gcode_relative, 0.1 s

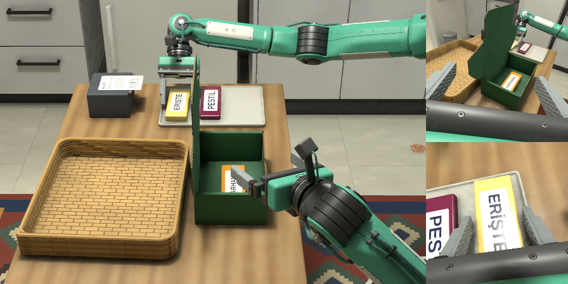R 776 -295 29, 3 73 -69, 100 -5 0, 69. L 586 336 281, 44 -87 -20, -90 -44 -9, 110. Base. Camera 674 1293 999, 0 -82 -57, -100 0 -1

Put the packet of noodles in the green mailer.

T1 G91 G1 X-0.6 Y-0.1 Z-0.6 A0.0 B0.0 C0.0 S65.8
